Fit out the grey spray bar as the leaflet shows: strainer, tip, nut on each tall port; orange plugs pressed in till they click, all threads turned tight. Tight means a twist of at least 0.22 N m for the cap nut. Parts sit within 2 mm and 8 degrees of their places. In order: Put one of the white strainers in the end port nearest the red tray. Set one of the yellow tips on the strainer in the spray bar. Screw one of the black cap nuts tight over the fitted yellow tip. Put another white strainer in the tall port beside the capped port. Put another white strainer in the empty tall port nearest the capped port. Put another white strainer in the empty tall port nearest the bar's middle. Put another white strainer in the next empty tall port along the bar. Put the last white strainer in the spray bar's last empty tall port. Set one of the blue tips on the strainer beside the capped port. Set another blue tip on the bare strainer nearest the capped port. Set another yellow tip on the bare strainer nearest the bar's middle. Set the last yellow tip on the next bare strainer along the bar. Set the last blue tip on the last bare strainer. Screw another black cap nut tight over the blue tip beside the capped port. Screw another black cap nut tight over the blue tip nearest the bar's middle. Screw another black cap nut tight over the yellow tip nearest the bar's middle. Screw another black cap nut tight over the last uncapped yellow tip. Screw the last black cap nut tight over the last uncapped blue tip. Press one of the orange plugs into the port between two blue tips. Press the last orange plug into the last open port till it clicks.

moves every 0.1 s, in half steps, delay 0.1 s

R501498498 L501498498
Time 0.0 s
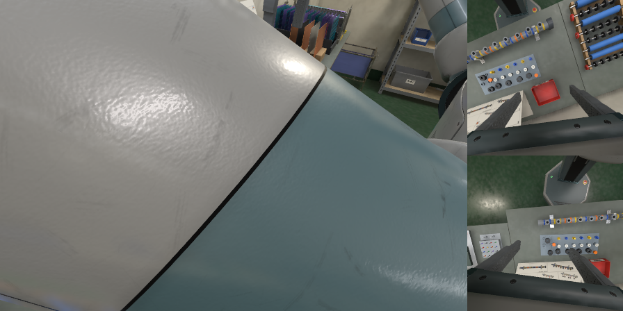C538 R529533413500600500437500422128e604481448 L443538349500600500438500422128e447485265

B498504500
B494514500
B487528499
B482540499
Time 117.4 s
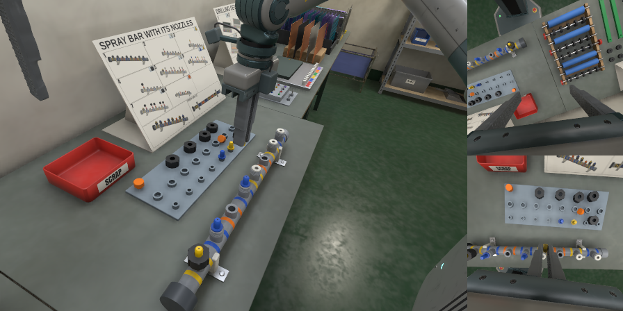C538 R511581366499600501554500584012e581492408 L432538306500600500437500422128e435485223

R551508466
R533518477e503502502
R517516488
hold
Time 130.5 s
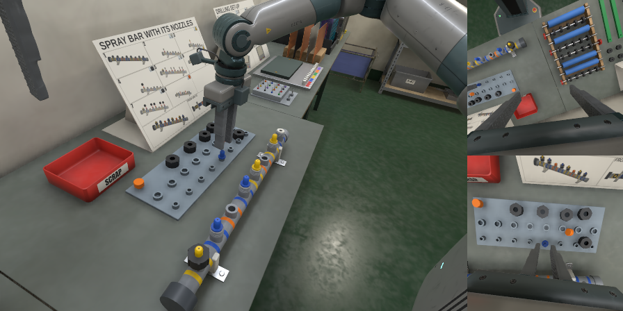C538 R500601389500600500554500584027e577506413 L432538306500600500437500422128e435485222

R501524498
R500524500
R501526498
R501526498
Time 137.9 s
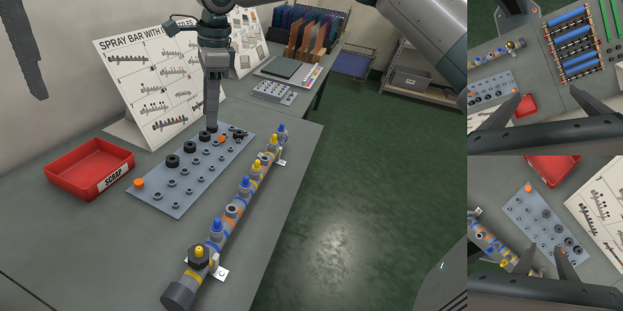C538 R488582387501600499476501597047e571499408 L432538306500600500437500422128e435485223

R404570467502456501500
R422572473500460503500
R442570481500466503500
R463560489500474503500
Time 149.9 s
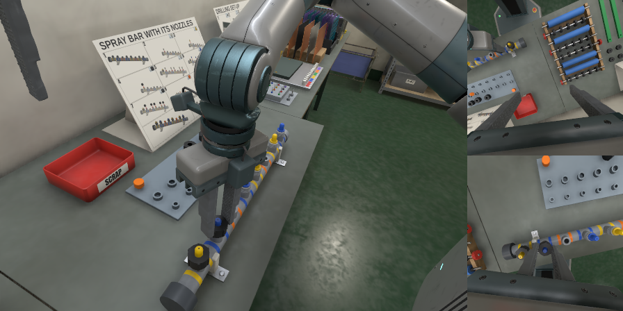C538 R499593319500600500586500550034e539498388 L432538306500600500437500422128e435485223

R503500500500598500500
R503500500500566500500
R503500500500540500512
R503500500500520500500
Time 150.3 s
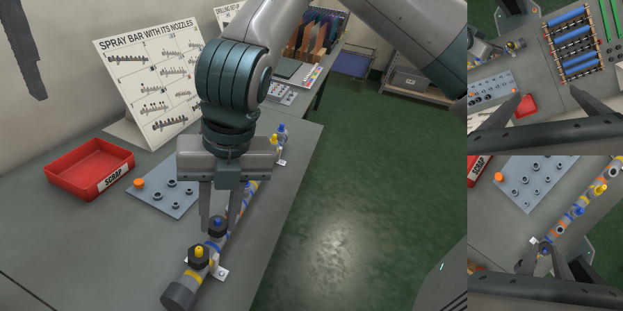C538 R499593319500600500600500509036e539495387 L432538306500600500437500422128e435485223

hold
hold
R502498501500494500500
R503498500500454500500
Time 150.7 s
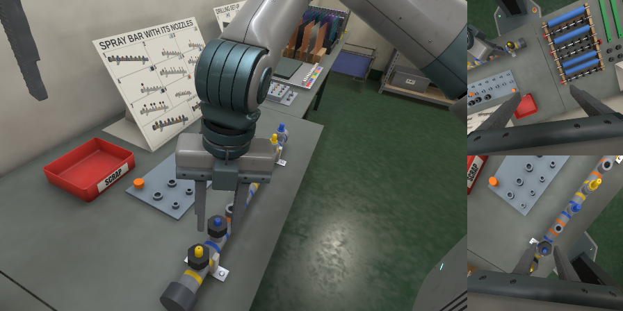C538 R499593319500600500600500503046e539494387 L432538306500600500437500422128e435485223

R503498500500408500500
R501498498500374500500e497530513
R502498501500360500500
R503498500500356500500
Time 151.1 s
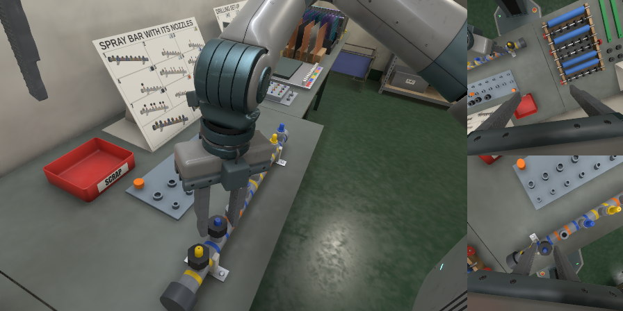C538 R499593319500600500586500551046e539497388 L432538306500600500437500422128e435485223

R503498500500354500500
R503500500499354502500e499532514
R502500501499354502500
R502498501499354502500
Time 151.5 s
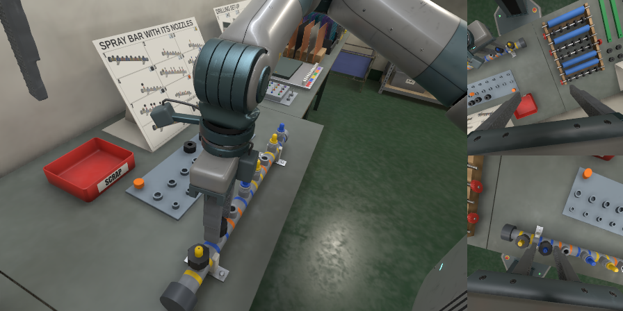C538 R499593319500600500510500599046e538503390 L432538306500600500437500422128e435485223

R503498500500354500500
R503498500500354500500e497530508
R503500500502354501500
R503500500500352500500
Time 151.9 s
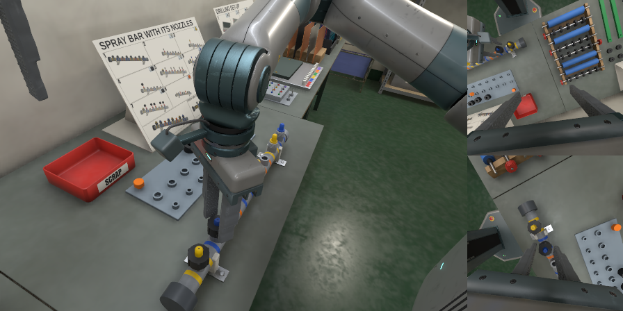C538 R499593319500600500441500581046e538507392 L432538306500600500437500422128e435485222

R503498500500352500500e498530509
R501498498500354500500
R502498501500354500500e500524507
R503500500500354500500
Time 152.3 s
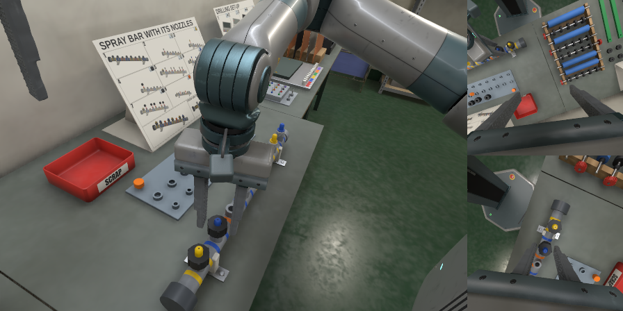C538 R499593319500600500401500510046e538512393 L432538306500600500437500422128e435485222

R503498500500354500500
R503500500500354500500e498524503
R502498501500354500500
R502498501500354500500
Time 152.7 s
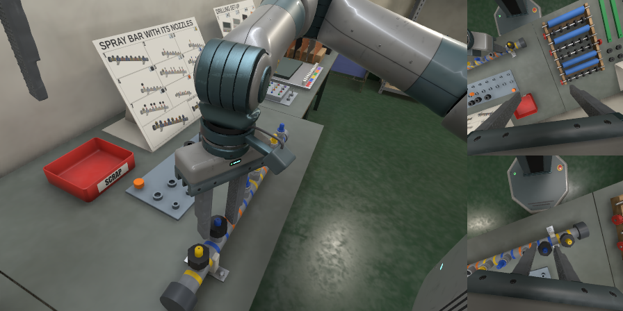C538 R499593319500600500425500433046e537516393 L432538306500600500437500422128e435485222

R503498500500354500500e499522504
R503498500500354500500
R503500500500356500500
R503500500500376500500e499514502
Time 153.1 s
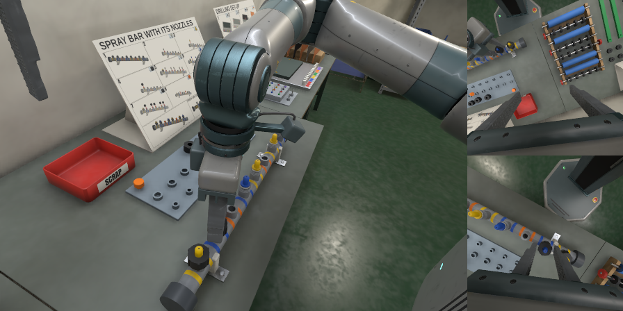C538 R499593319500600500499500400046e537519394 L432538306500600500437500422128e435485223

R503500500500400500500
R502502501500434500500
R503504500500460500500
R502504501500480500500
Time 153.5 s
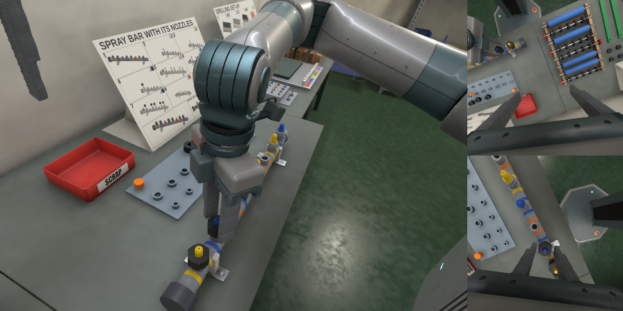C538 R499594319501600500551500414046e537521394 L432538306500600500437500422128e435485222

R503502500
hold
R503500500500500503460
R503500500500500503460
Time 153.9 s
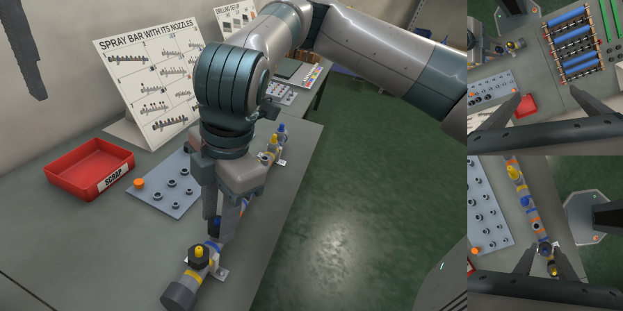C538 R499594319501600500556500417046e537522394 L432538306500600500437500422128e435485222

R503498500500500500464
R503498500500500500500
hold
hold
R503498500500546500500
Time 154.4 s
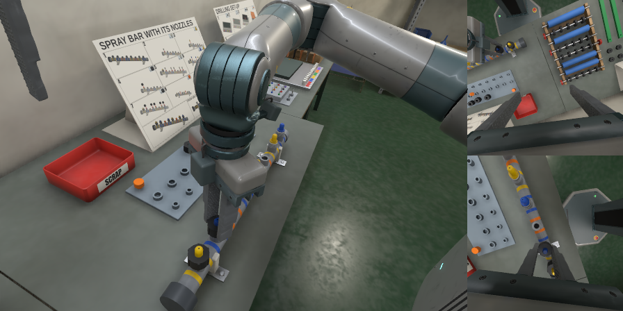C538 R499594319500600500556500417034e537522394 L432538306500600500437500422128e435485222

R503498500500592500500
R503498500500628500500e503486500
R503498500500640500500
R503498500500644500500
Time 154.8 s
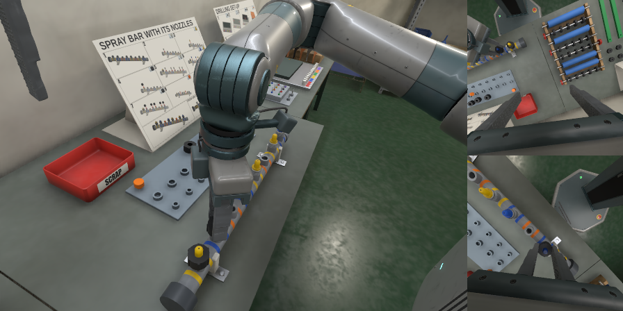C538 R499594319500600500510500401034e537521394 L432538306500600500437500422128e435485222

R503498500500646500500
R503498500500646500500e503482500
R503498500500646500500
R503498500500646500500
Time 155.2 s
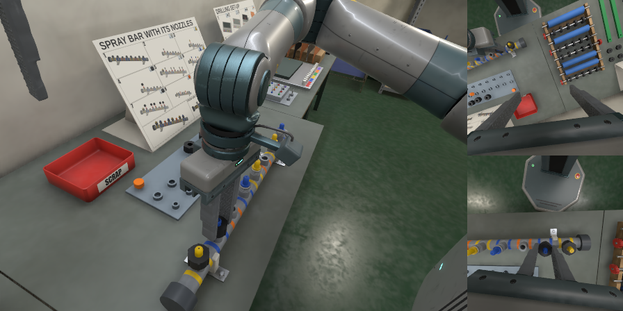C538 R499594319500600500434500425034e537518394 L432538306500600500437500422128e435485222

R503498500500646500500e502480497
R503498500500646500500
R503498500500646500500
R503498500500644500500e502478497
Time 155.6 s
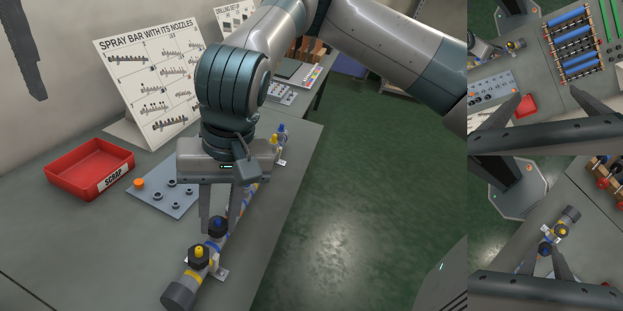C538 R499594319500600500400500499034e537514393 L432538306500600500437500422128e435485222

R503498500500644500500
R503496500500646500500
R503496500500646500500e502476494
R503496500500646500500
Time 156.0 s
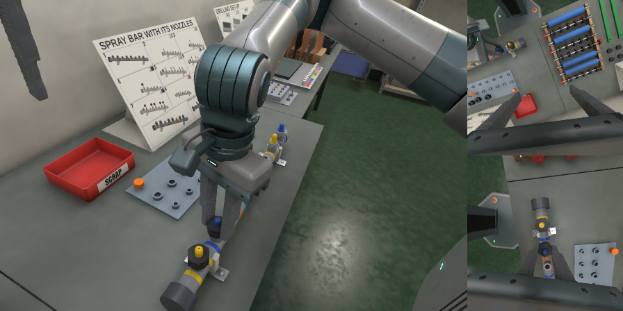C538 R499594319500600500431500573034e538511392 L432538306500600500437500422128e435485223

R503496500500646500500
R503496500500646500500e502474491
R503496500500646500500
R503496500500646500500
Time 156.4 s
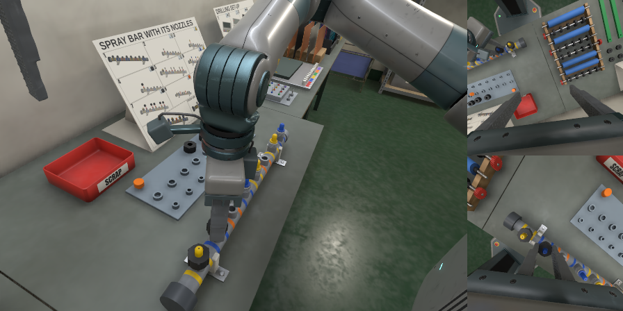C538 R499595319500600500507500600034e538507391 L432538306500600500437500422128e435485222

R503496500500646500500
R503496500500644500500e501470488
R503496500500642500500
R503496500500624500500
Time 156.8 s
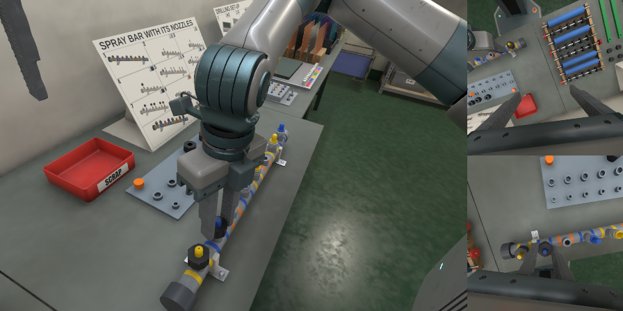C538 R499595319500600500578500562034e538502390 L432538306500600500437500422128e435485222

R503496500500600500500
R503494500500566500500
R503494500500540500512
hold
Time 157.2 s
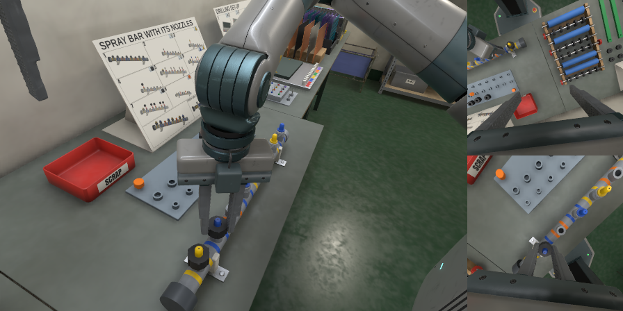C538 R499595319500600500599500513034e539498388 L432538306500600500437500422128e435485222

hold
hold
R502500501501494498500
R503500500500454500500
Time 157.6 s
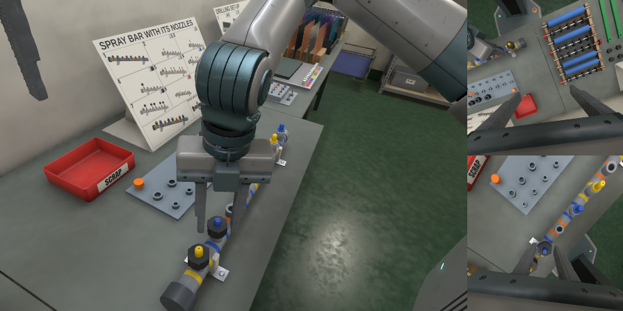C538 R499594319500600500600500508046e539498388 L432538306500600500437500422128e435485222

R503500500500410500500e498520506
R503500500500374500500
R502498501500360500500
R502498501500356500500
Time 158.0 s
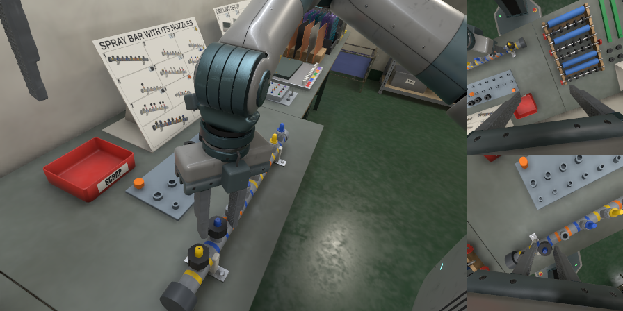C538 R499594319500600500584500554046e538500389 L432538306500600500437500422128e435485222

R503498500500354500500e499532514
R503498500499354502500
R503498500500354500500
R503498500500354500500e498528509
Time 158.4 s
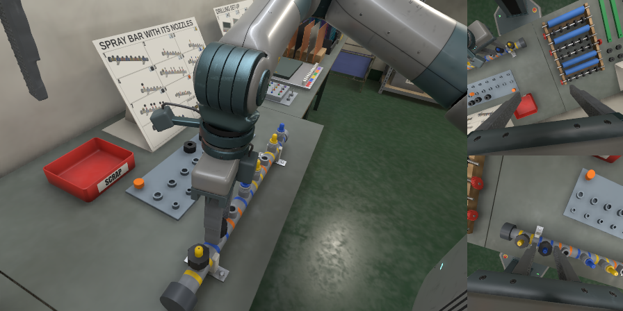C538 R499594319500600500517500599046e538505391 L432538306500600500437500422128e435485223

R502500501500354500500
R503500500499354502500
R503498500499354502500e501526508
R503498500500352500500
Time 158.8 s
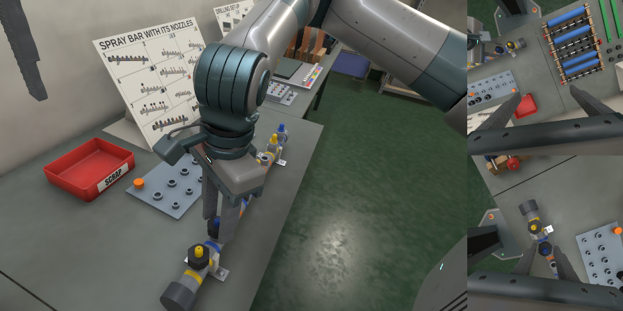C538 R499594319500600500438500579046e538510392 L432538306500600500437500422128e435485222

R503498500500352500500
R503500500500354500500e498526506
R503500500500354500500
R502498501500354500500
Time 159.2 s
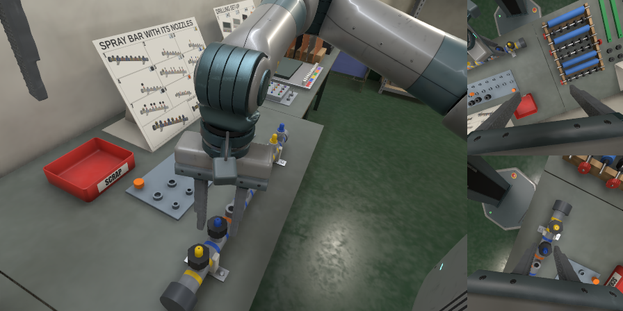C538 R499594319500600500400500507046e538514393 L432538306500600500437500422128e435485223

R502498501500354500500e499520504
R503498500500354500500
R503498500500354500500
R503498500500352500500e499520504
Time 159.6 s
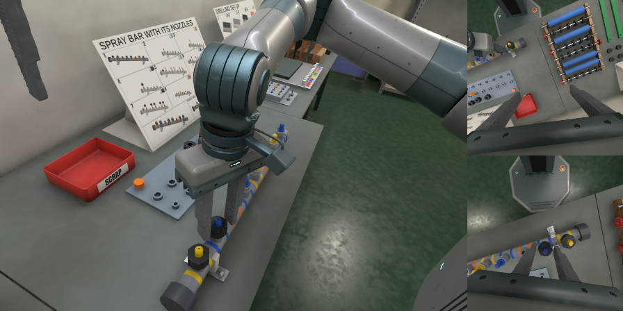C538 R499594319500600500428500431046e537517394 L432538306500600500437500422128e435485222

R503500500500352500500
R503500500500354500500
R503500500500358500500e499516502
R500498500499376502500
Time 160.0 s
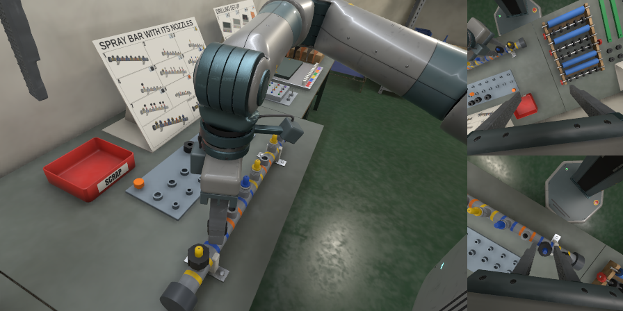C538 R499594319501600500504500400046e537520394 L432538306500600500437500422128e435485222

R502498501499400502500
R502502501502434501500
R503506500502460501500
hold
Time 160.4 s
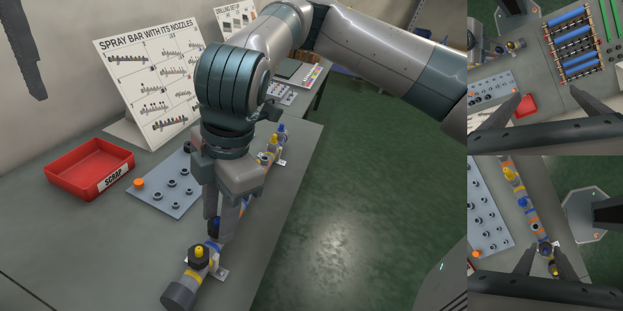C538 R499595319500600500555500416046e537522395 L432538306500600500437500422128e435485222

R503502500500492500500
R503500500
R503498500500500500460
R503498500500500500460
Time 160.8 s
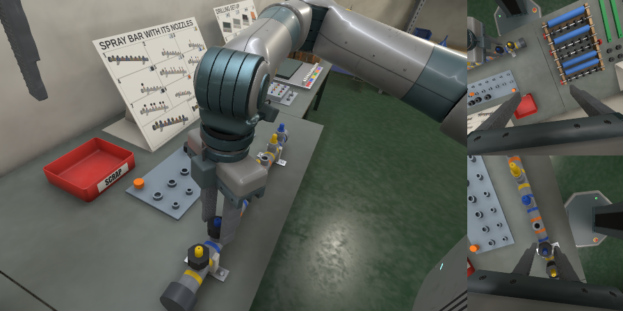C538 R499595319500600500559500420043e537523394 L432538306500600500437500422128e435485223

R503498500500500500466
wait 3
R503498500500546500500
R503498500500592500500
R503498500500628500500e501488498
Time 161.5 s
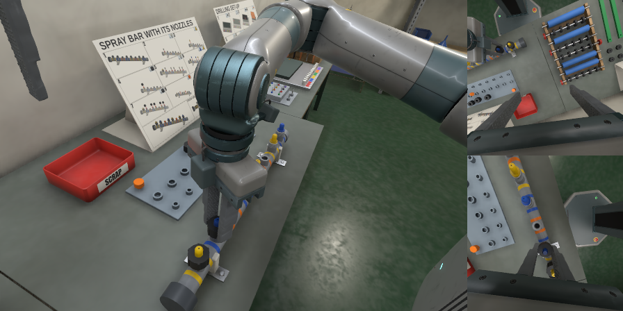C538 R499595319500600500555500417034e537523394 L432538306500600500437500422128e435485223

R503498500500640500500
R503498500500644500500
R503498500500646500500e503484500
R503498500500646500500
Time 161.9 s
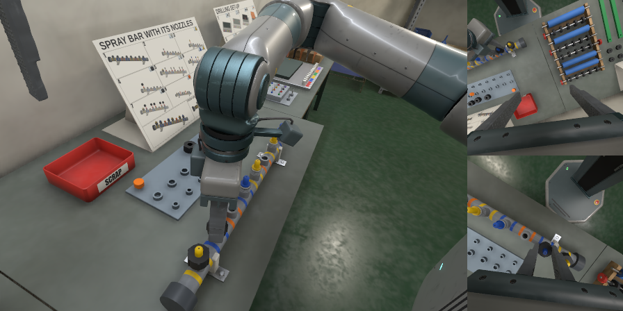C538 R499595319500600500483500401034e537521394 L432538306500600500437500422128e435485222

R503498500500646500500
R503498500500646500500e503484500
R503498500500644500500
R503498500500644500500
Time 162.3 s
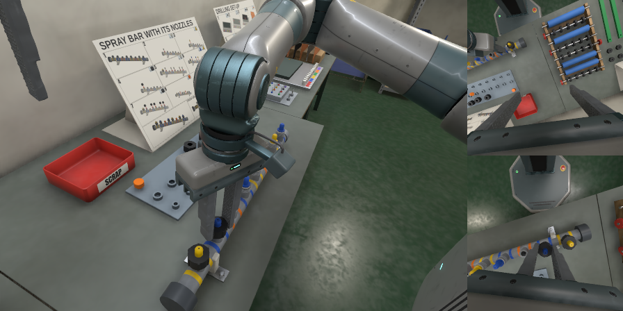C538 R499595319500600500416500446034e537518394 L432538306500600500437500422128e435485222

R503498500500646500500e501480496
R503496500500646500500
R503496500500646500500
R503496500500646500500
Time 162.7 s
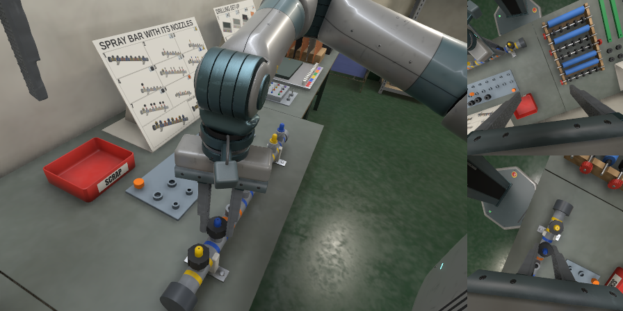C538 R499596319500600500406500535034e537514393 L432538306500600500437500422128e435485222

R503496500500646500500e500478493
R503496500500646500500
R503496500500646500500
R503496500500644500500e502476494
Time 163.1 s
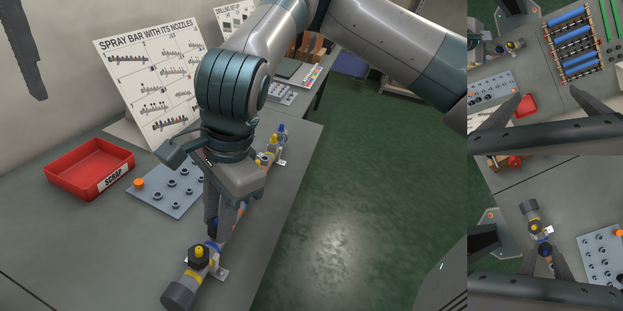C538 R499596319500600500453500589034e537511392 L432538306500600500437500422128e435485222

R503496500500644500500
R503496500500646500500
R503496500500646500500e502474491
R503496500500646500500
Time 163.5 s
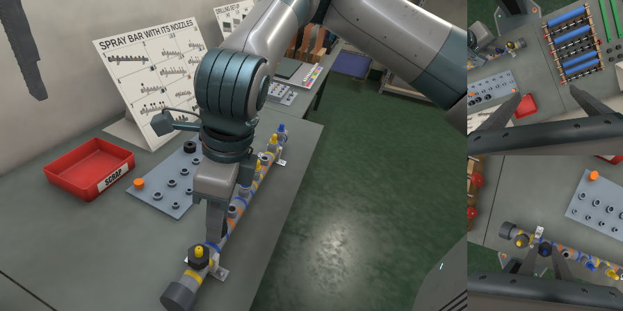C538 R499596319500600500533500594034e538507391 L432538306500600500437500422128e435485222

R503496500500642500500
R503494500500624500500
R503494500500598500500e502480494
R503494500500566500500
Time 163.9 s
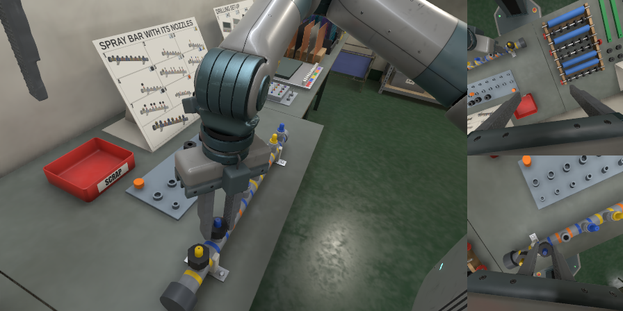C538 R499596319500600500591500542034e538503390 L432538306500600500437500422128e435485222

R503494500500540500512
R503494500500520500500
hold
hold
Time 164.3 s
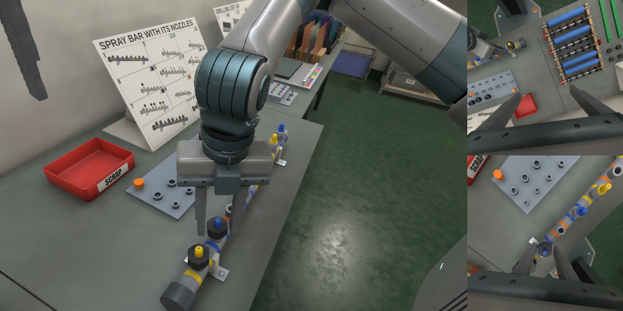C538 R499595319500600500599500513046e538501389 L432538306500600500437500422128e435485222

R503500500500494500500
R503500500500454500500
R503500500500410500500
R503500500500374500500e498526509
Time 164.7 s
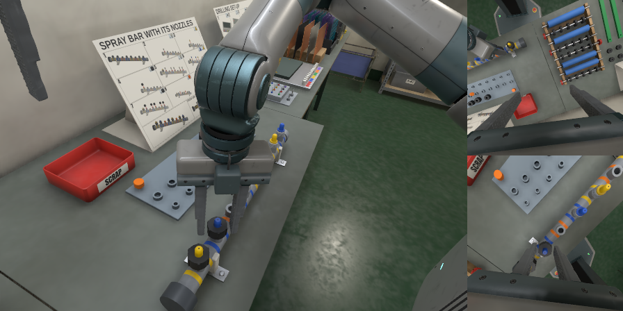C538 R499595319500600500597500524046e538502390 L432538306500600500437500422128e435485222

R502498501500360500500
R502498501500356500500
R503498500500354500500
R503498500500354500500e498528509
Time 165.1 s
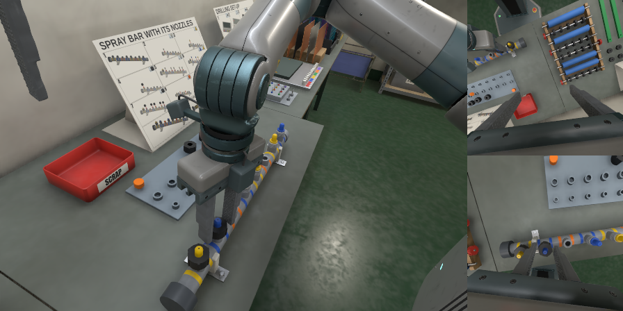C538 R499595319500600500560500580046e538505391 L432538306500600500437500422128e435485222

R503498500500354500500
R503500500500354500500
R503498500499354502500e501526508
R502498501499352502500
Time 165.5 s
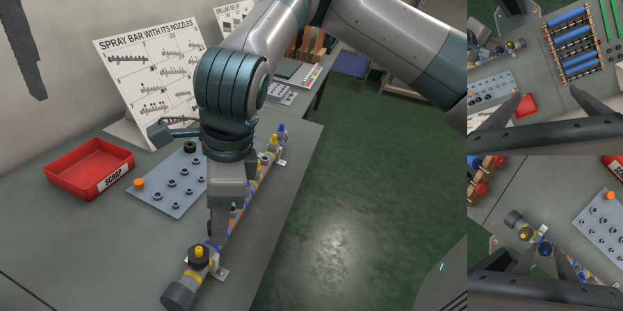C538 R499595319500600500472500596046e537511392 L432538306500600500437500422128e435485223

R502498501500352500500
R503498500500354500500e500524507
R503500500500354500500
R503500500500354500500
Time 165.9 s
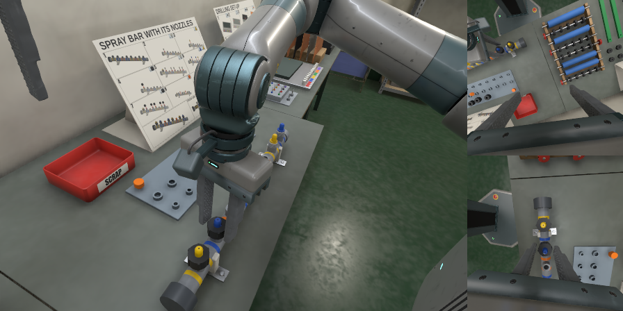C538 R499595319500600500415500552046e537514393 L432538306500600500437500422128e435485223

R503498500500354500500e499520504
R503498500500354500500
R503498500500354500500
R503500500500354500500e499520504
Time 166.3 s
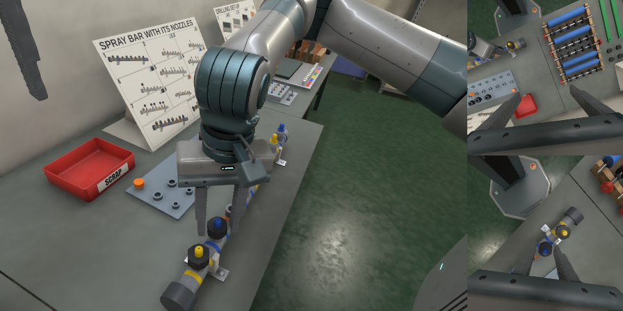C538 R499595319500600500404500472046e537517394 L432538306500600500437500422128e435485223

R502498501500354500500
R502500501500352500500
R502498501500352500500e499518502
R503498500500354500500
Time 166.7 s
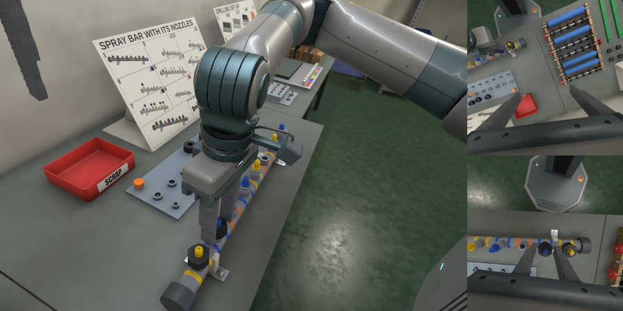C538 R499595319500600500457500410046e537520394 L432538306500600500437500422128e435485222

R501498498500358500500
R501500498500376500500
R503500500500400500500e500510503
R503502500499434502500
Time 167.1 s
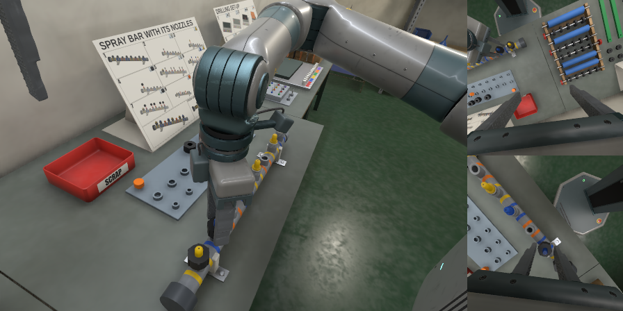C538 R499595319501600500542500409046e536523394 L432538306500600500437500422128e435485222

R503502500499460502500
hold
R502502501502492501500
hold
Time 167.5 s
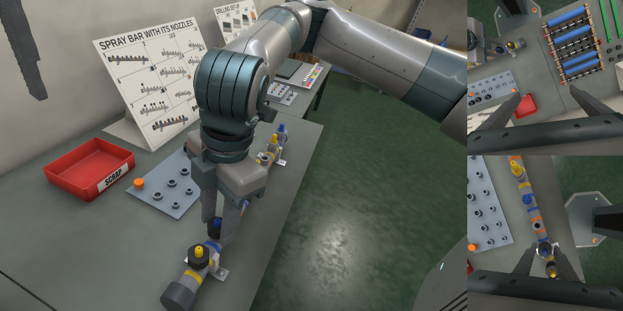C538 R499596319500600499562499421046e537524395 L432538306500600500437500422128e435485222

R503500500500500500460
R503498500500500500460
R503498500500500500460
R503498500500500500490
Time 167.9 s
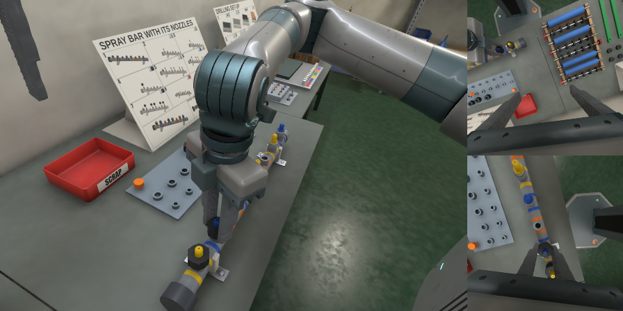C538 R499596319500600500562500422034e537524394 L432538306500600500437500422128e435485222

R503498500500500500490
R503498500500500500490
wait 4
R503498500500546500500
R503498500500592500500
R503498500500628500500e501486498
R503498500500640500500
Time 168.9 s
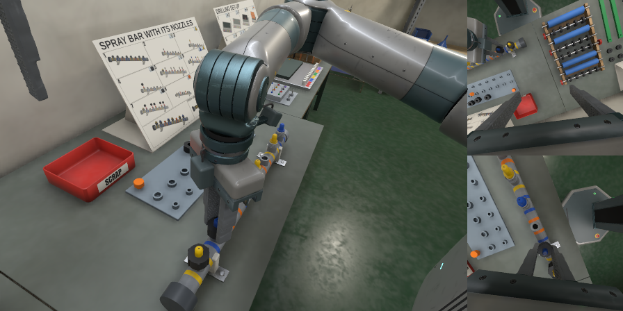C538 R499596319500600500545500411034e537524394 L432538306500600500437500422128e435485222

R503498500500644500500
R503498500500646500500
R503498500500646500500e501486498
R503496500500646500500
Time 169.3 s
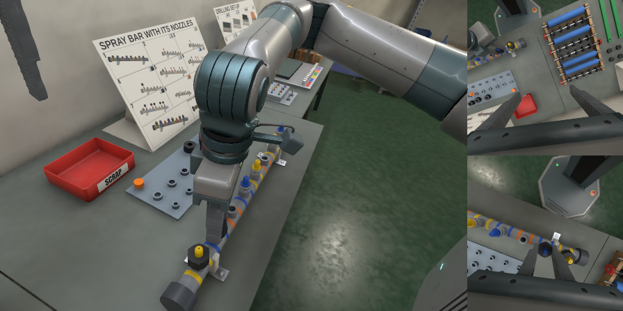C538 R499596319500600500467500406034e537521394 L432538306500600500437500422128e435485222

R503496500500646500500
R503496500500646500500e501482496
R503496500500646500500
R503496500500646500500
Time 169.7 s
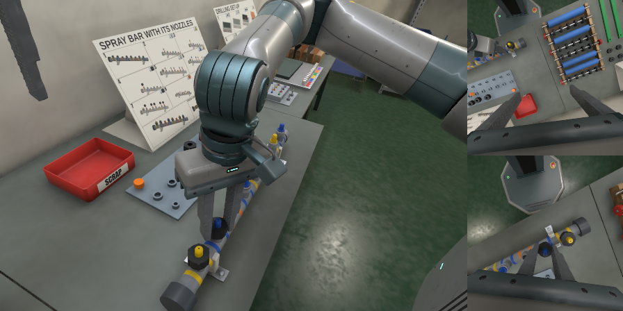C538 R499596319500600500408500461034e537518394 L432538306500600500437500422128e435485222

R503496500500646500500
R503496500500646500500e501480496
R503496500500646500500
R503496500500644500500
